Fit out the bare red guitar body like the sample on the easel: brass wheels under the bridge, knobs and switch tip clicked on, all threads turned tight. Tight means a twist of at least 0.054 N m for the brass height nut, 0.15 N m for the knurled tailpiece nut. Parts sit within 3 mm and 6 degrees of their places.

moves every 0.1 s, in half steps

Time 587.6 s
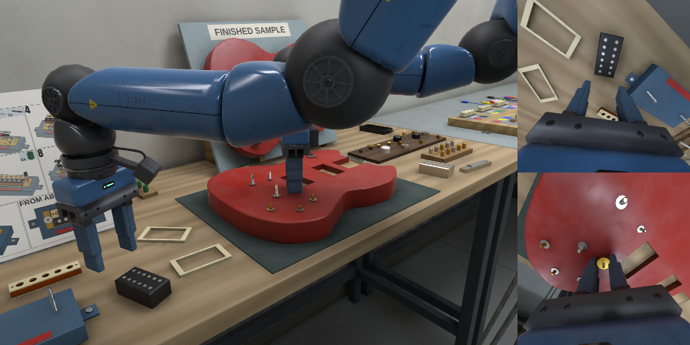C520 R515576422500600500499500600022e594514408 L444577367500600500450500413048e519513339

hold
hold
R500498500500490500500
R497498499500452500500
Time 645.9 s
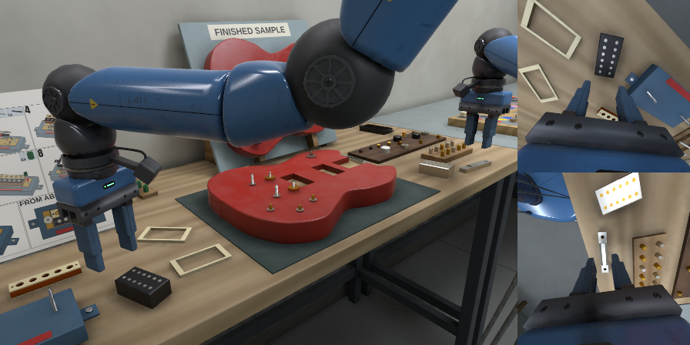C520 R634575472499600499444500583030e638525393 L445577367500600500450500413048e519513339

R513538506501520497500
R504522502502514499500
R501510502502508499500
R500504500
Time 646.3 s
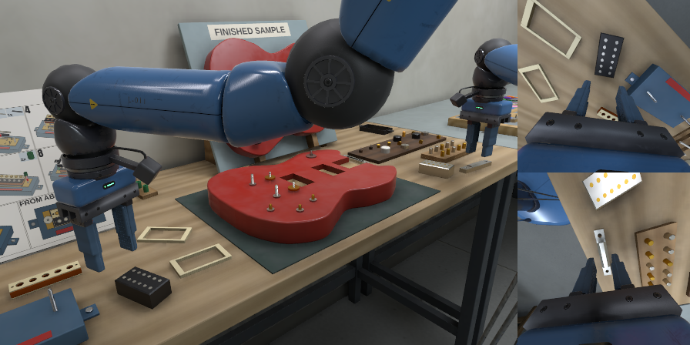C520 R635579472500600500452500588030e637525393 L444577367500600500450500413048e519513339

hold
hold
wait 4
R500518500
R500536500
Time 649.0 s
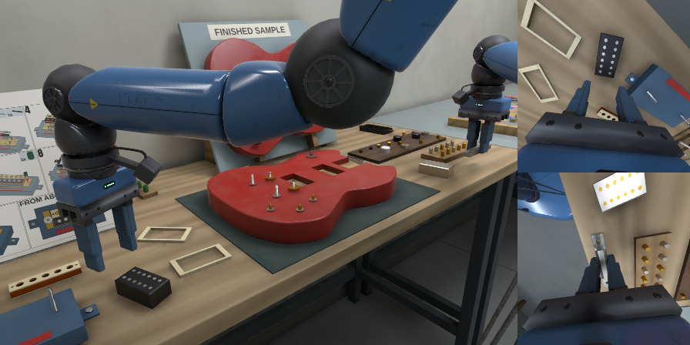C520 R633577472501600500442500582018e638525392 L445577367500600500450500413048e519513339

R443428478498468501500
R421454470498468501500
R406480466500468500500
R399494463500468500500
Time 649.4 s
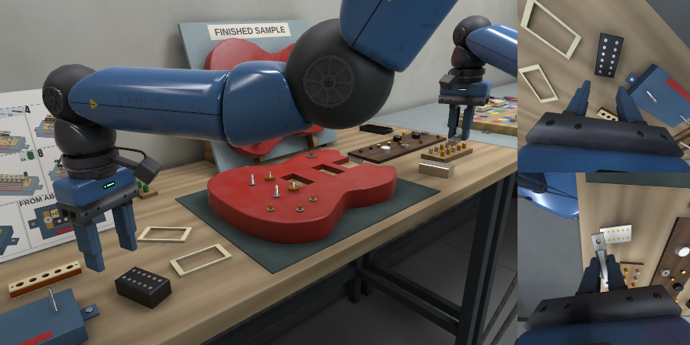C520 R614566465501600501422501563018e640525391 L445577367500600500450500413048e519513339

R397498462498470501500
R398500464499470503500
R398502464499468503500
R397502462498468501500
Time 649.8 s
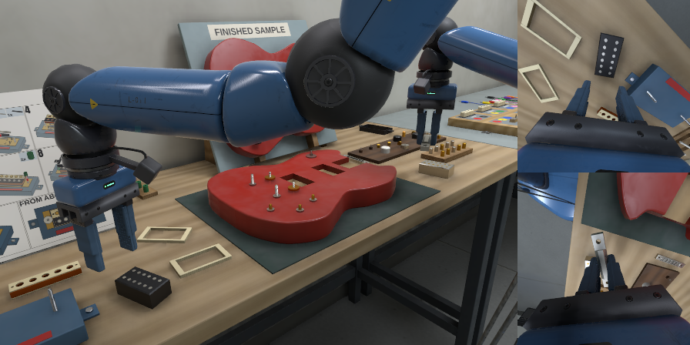C520 R592567457501600501409501542018e641525395 L445577367500600500450500413048e519513339

R397500462498470501500
R397500462498470501500
R397500462499468503500
R395500464499468503500
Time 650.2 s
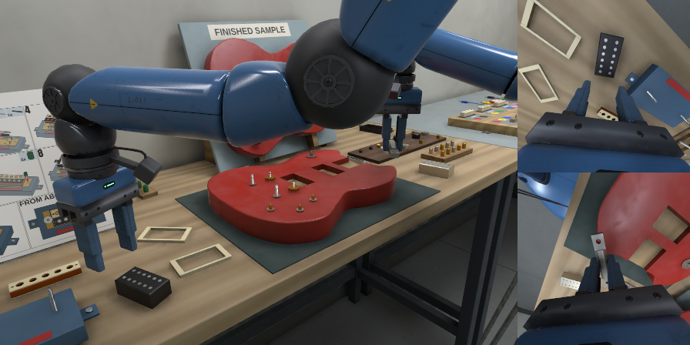C520 R570566449500600501402500520018e634525403 L445577367500600500450500413048e519513339

R395500464498470501500
R397500462500470500500
R397500462500468500500
R397500462498468501500
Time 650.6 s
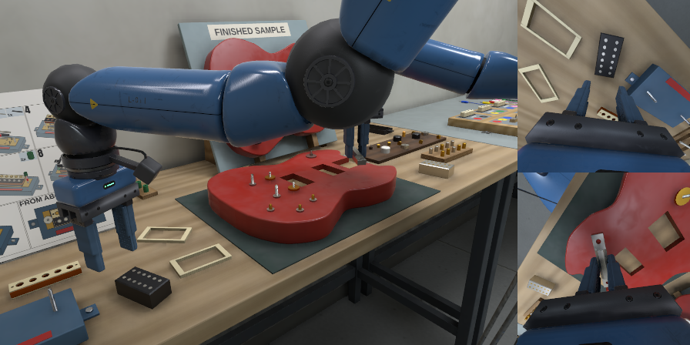C520 R550567442501600501400501499018e620523408 L445577367500600500450500413048e519513339

R397500462499470503500
R397498462499470503500
R397498462498468501500
R397498462500468500500
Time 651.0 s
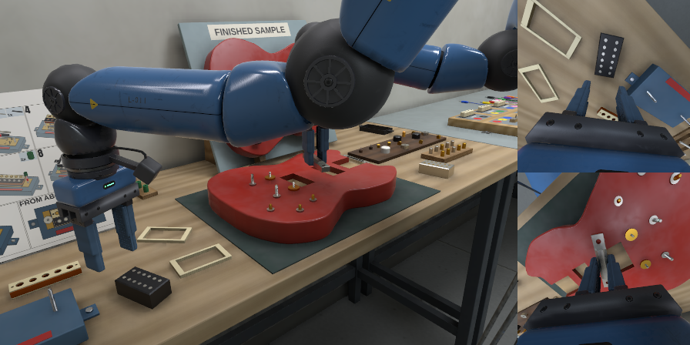C520 R527567434501600500403501475018e603518411 L445577367500600500450500413048e519513339

R398500464501470502500
R402498466499468503500
R412498467498468501500
R437498477498472501500
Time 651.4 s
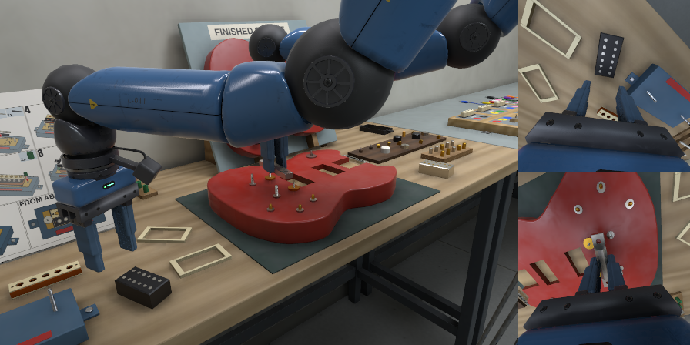C520 R504567425501600500413501450018e584508411 L444577367500600500450500413048e519513339

R461498487499476503500
R480498494501484502500
R491498497500490500500
hold
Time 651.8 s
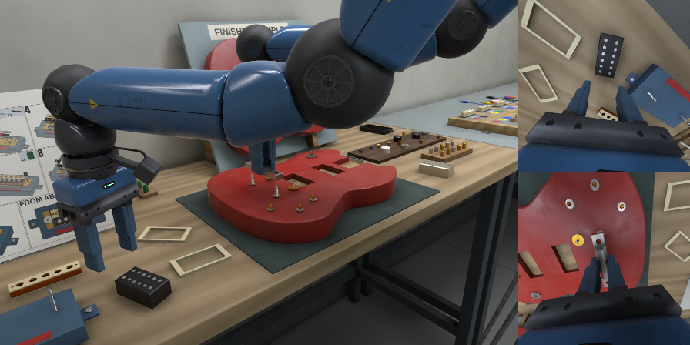C520 R500567424500600500419500441018e579503411 L445577367500600500450500413048e519513339

hold
hold
hold
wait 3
R499510498
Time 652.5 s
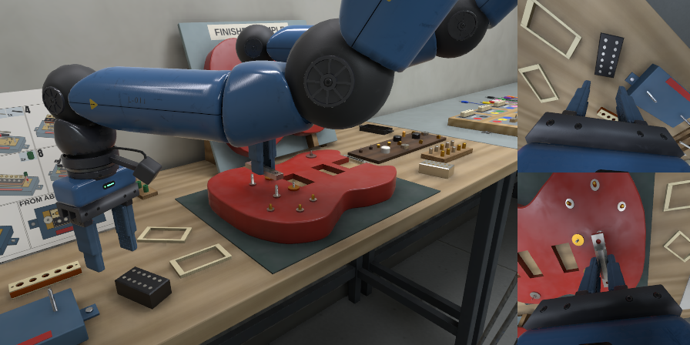C520 R500567424500600500419500441018e579503411 L445577367500600500450500413048e519513339

R499520498
R500518500
R500514500501502502500
R502516499
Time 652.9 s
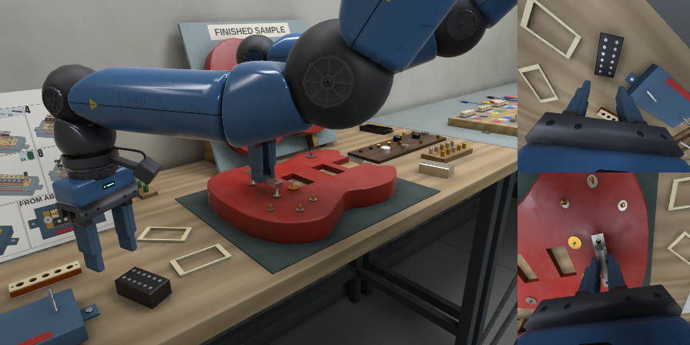C520 R500571424500600500419500442018e578503411 L444577367500600500450500413048e519513339

R502520499500500500500
R500518500
R500514500
R500510500
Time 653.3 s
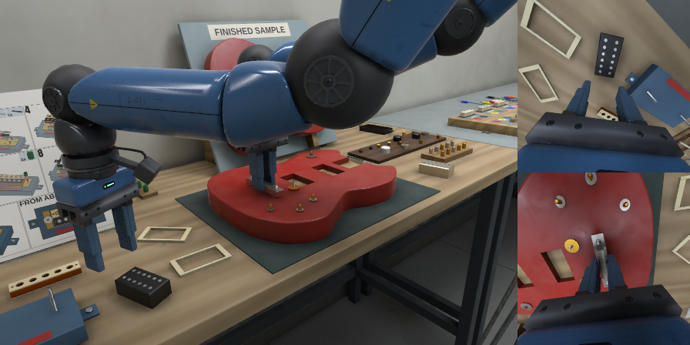C520 R500575424500600500419500442018e578503411 L444577367500600500450500413048e519513339

R500506500
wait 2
R502502499500500500510
R502502499500500500508
hold
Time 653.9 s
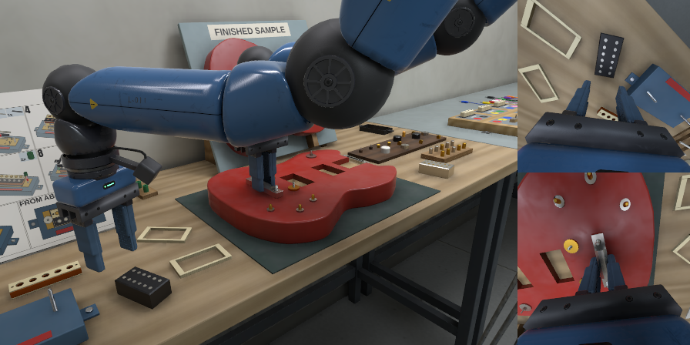C520 R500576424500600500419500442018e577502411 L445577367500600500450500413048e519513339

hold
hold
hold
R501498502
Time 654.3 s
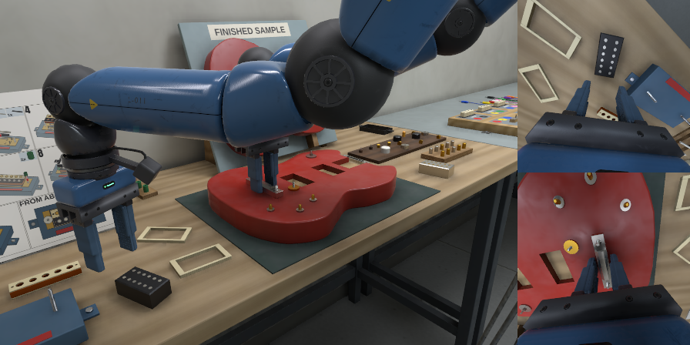C520 R500576424500600500419500442026e578502411 L444577367500600500450500413048e519513339

hold
hold
hold
R500486500
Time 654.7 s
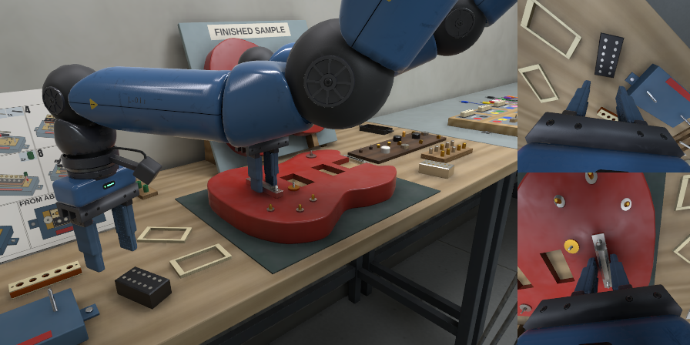C520 R500576424500600500419500442026e578503411 L445577367500600500450500413048e519513339

R500470500
R504462502
R509464506500500500506
R526478521
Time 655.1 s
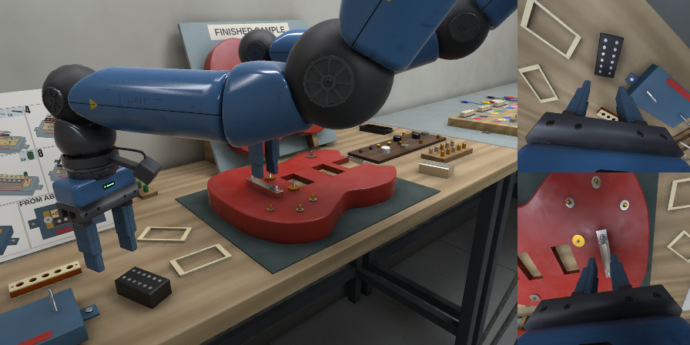C520 R501568425500600500419500442026e580504411 L444577367500600500450500413048e519513339

R544492538
R563498552
R576500565
R584500570
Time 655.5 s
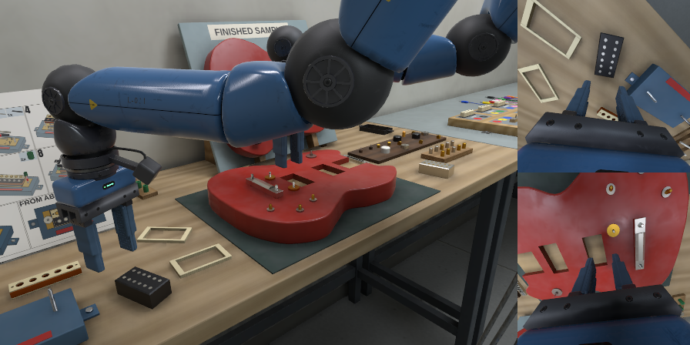C520 R516567438500600500419500442032e591512414 L444577367500600500450500413048e519513339

R585500571
R582500571
R582500571
R584500570
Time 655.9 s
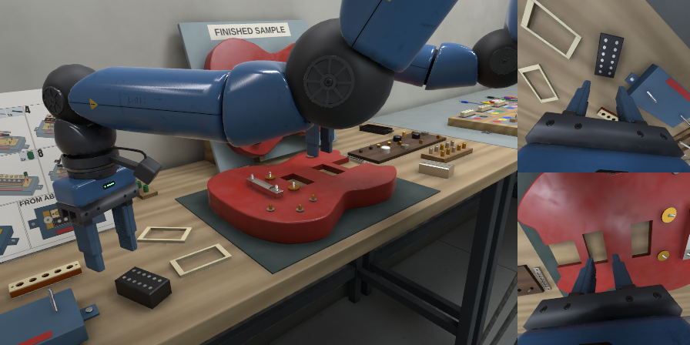C520 R534567453500600500419500442032e604518417 L445577367500600500450500413048e519513339

R583500572
R583500572
R584500570
R584500570
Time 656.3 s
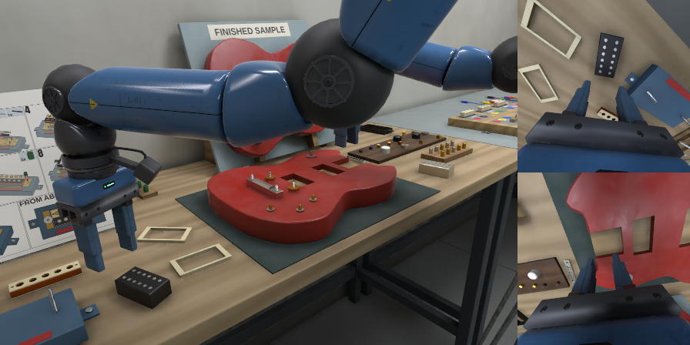C520 R553567469500600500419500442032e614520419 L445577367500600500450500413048e519513339

R582500571
R582500571
R582500571
R582500571
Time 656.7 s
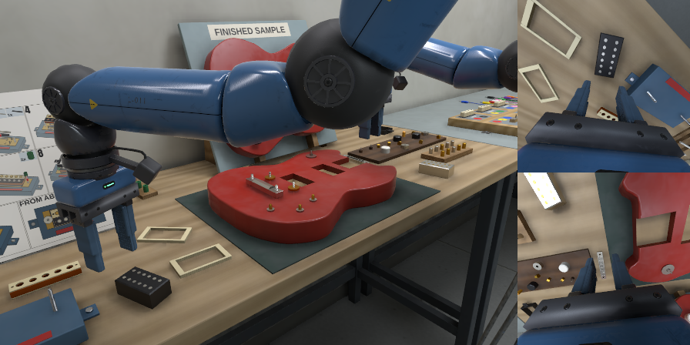C520 R569568482500600500419500442032e620521422 L445577367500600500450500413048e519513339

R582500571
R582498571
R583498572
R582500571
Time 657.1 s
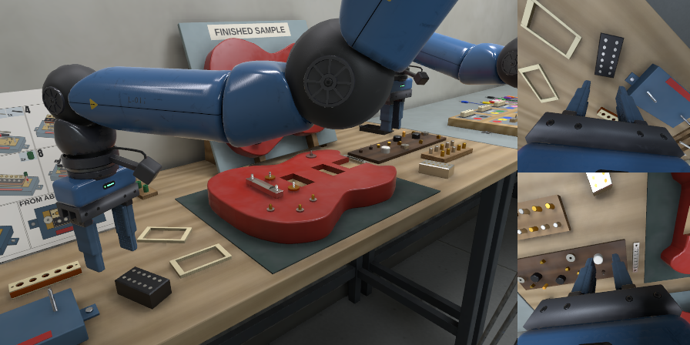C520 R588568498500600500419500442032e623520428 L445577367500600500450500413048e519513339

R578504568
R569520558
R554536546
R532540527
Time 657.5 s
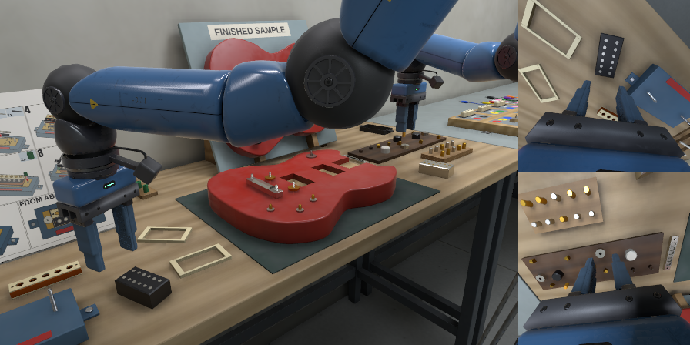C520 R604573512500600500419500442032e626518435 L445577367500600500450500413048e519513339

R511532510
R501520502
R500510500
hold
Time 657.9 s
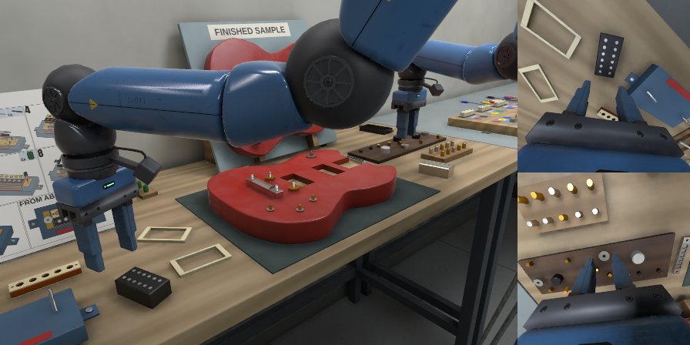C520 R604577513500600500419500442032e627518436 L444577367500600500450500413048e519513339

hold
hold
hold
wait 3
R499516498
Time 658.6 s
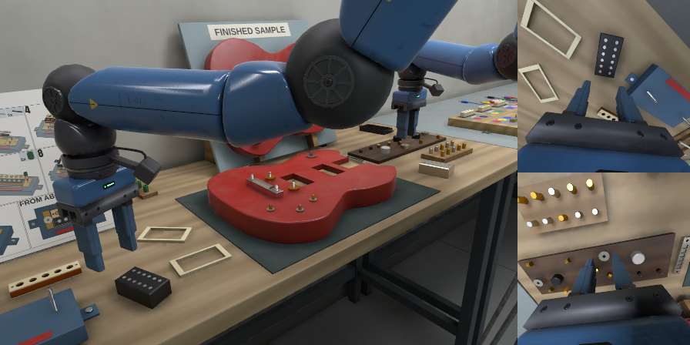C520 R604577512500600500419500442032e627518436 L445577367500600500450500413048e519513339

R499530498
R500532500
R500526500
R500516500
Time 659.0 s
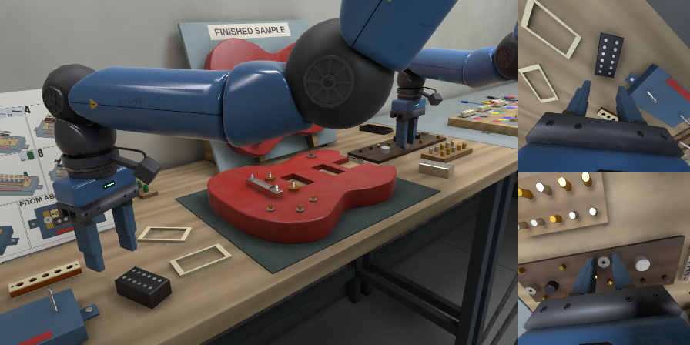C520 R604584512500600500419500442032e627518436 L445577367500600500450500413048e519513339

R500508500
hold
hold
R500500500500500500480
hold
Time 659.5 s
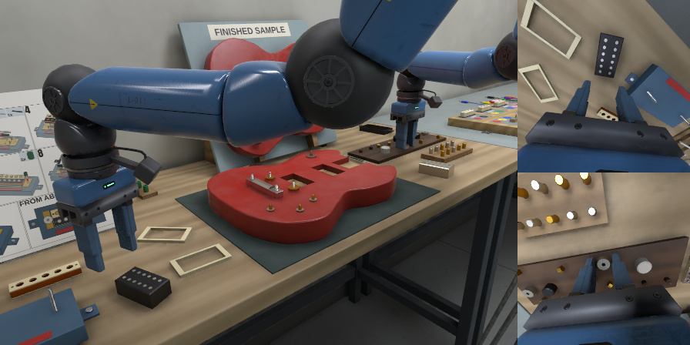C520 R604585512500600500419500442032e627518436 L445577367500600500450500413048e519513339

hold
hold
hold
hold
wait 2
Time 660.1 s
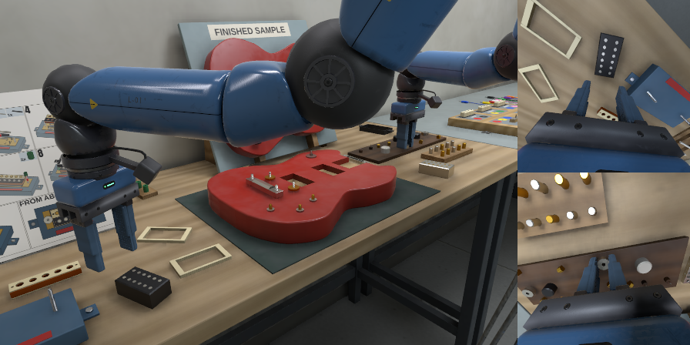C520 R604585512500600500419500442020e627518436 L445577367500600500450500413048e519513339

R502484499500496500500
R499466498500488500500
R496446493500472500500
R487430484500454500500
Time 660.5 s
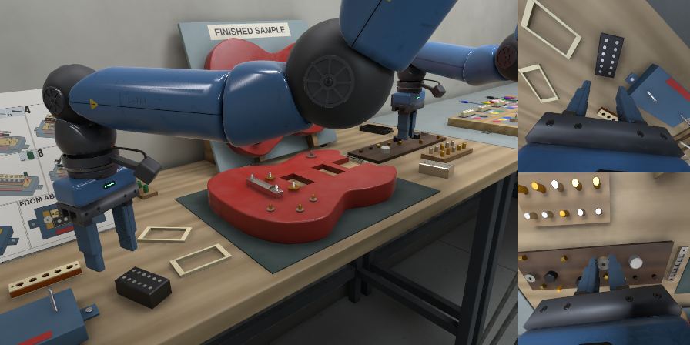C520 R603576511500600501429501430020e627518435 L445577367500600500450500413048e519513339

R465432465498446501500
R442444445498446501500
R430468429500446500500
R424490423500446500500
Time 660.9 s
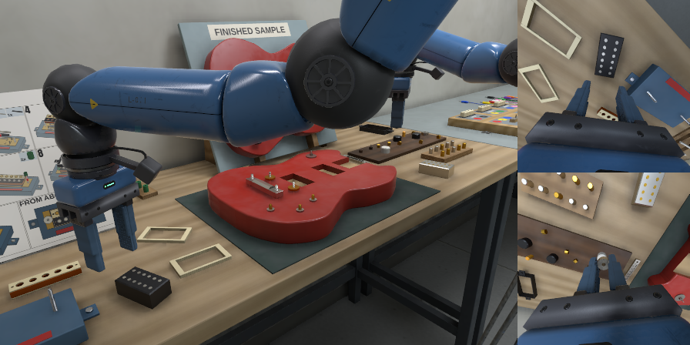C520 R593566501500600501459501409020e625520428 L445577367500600500450500413048e519513339

R421500420497444499500
R422500422498444501500
R421500423500446500500
R422500422500446500500
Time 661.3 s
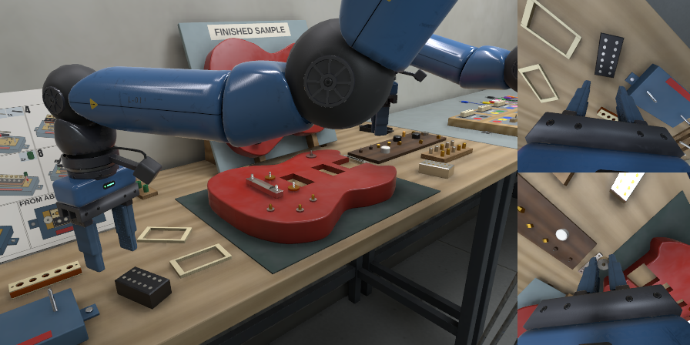C520 R573566482501600501505501400020e622522420 L445577367500600500450500413048e519513339

R422500422498446501500
R422500422498446501500
R421500423498446501500
R421500423498446501500
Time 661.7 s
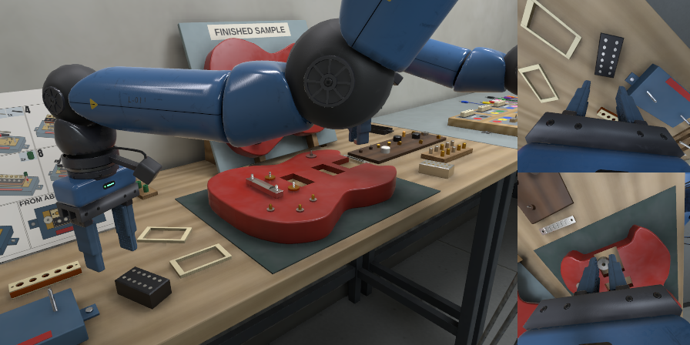C520 R556566464500600500546500411020e618522416 L445577367500600500450500413048e519513339

R421498423498446501500
R422498422498446501500
R422500422498446501500
R421500423501446502500
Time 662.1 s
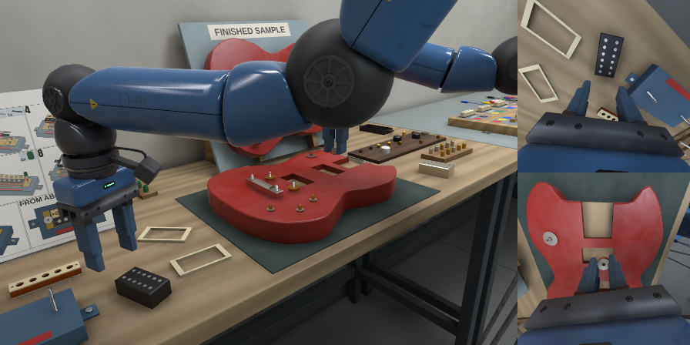C520 R538566447500600500578500437020e611520414 L445577367500600500450500413048e519513339

R420500421501446502500
R422498422498446501500
R421498423498446501500
R422498424498446501500
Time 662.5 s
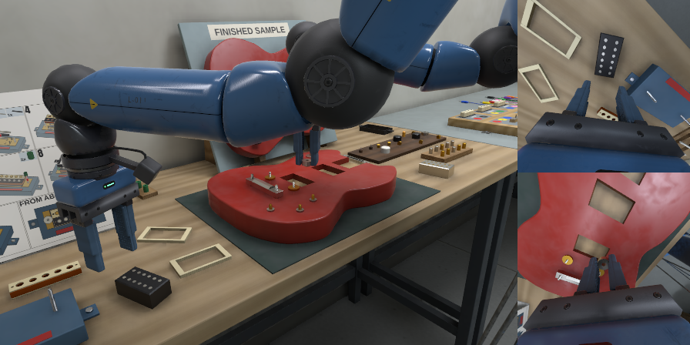C520 R523566432500600500595500470020e599517411 L445577367500600500450500413048e519513339

R426498427498446501500
R432498432498448501500
R451498451500452500500
R470498469501458502500
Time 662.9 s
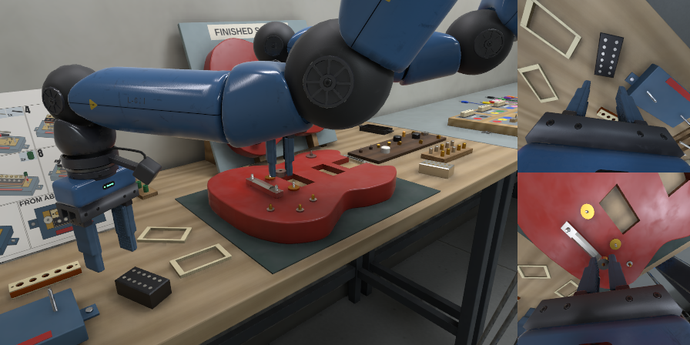C520 R508566417501600500599499513020e587510407 L444577367500600500450500413048e519513339

R485500484499470503500
R493498493498484501500
R499500498500494500500
R500500500500498500500
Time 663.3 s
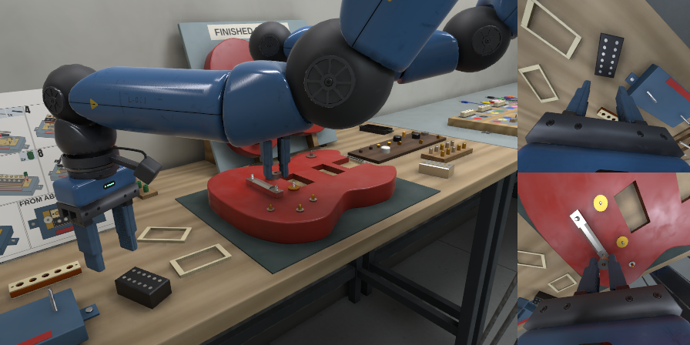C520 R506566415500600500597500524020e586509406 L445577367500600500450500413048e519513339

hold
hold
hold
hold
hold
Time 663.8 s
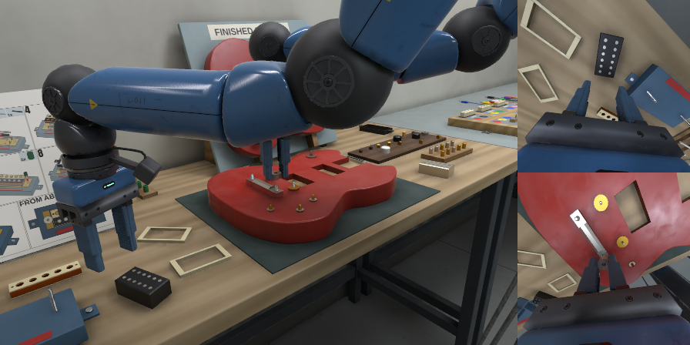C520 R506566415500600500597500524020e585509407 L444577367500600500450500413048e519513339

R501510502
R501522502
R500522500
R500516500
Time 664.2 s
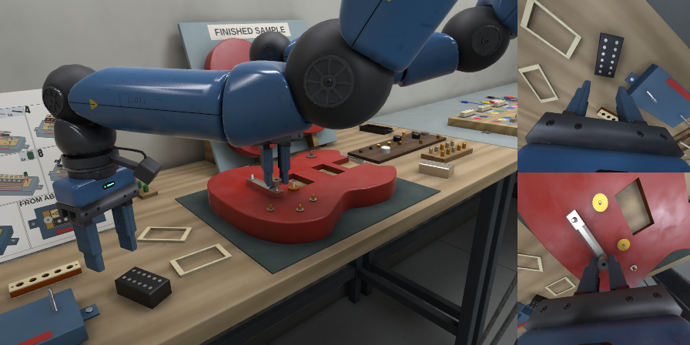C520 R506570415500600500597500524020e585509407 L444577367500600500450500413048e519513339

R500510500
R500506500
hold
hold
R500500500500546500500
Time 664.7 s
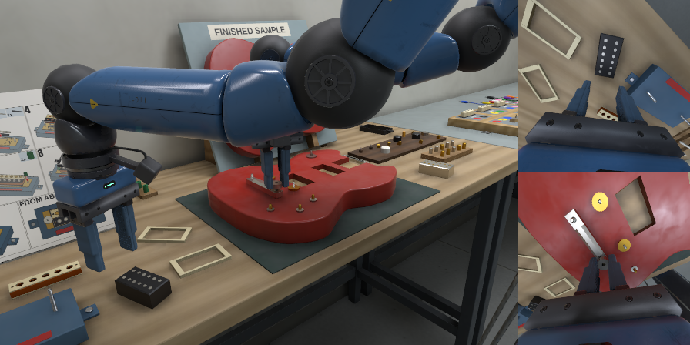C520 R506571415500600500597500524020e585509407 L445577367500600500450500413048e519513339

R500500500500590500500
R500500500500606500500
R500500500500606500500
R500500500502606499500
